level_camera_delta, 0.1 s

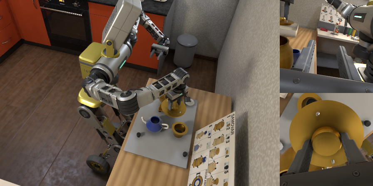R 223 936 801, 0 100 0, -81 0 -59, 51. L 138 925 1192, -37 -12 -92, -93 0 37, 40. Base. Camera 1202, 3 73 69, 100 -5 0

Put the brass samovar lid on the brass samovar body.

R506482553500528500490 L500500500 B500500500
